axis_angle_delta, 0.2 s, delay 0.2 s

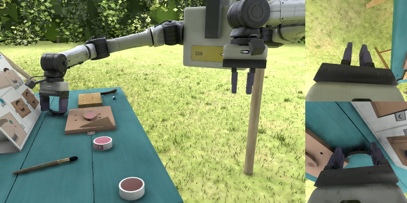R 636 -428 31, 19 5 -98, 23 -97 0, 71. L 596 244 179, 12 3 -99, 24 -97 0, 22. Base. Camera 1219 372 330, -82 -50 -29, -52 85 -1

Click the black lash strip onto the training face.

right position: 0.1 0.0 3.4; rotation: -0.84 -0.47 0.28 0.1; gripper: 6.1
left position: 0.0 0.0 0.0
base: 0.0 0.0 0.0
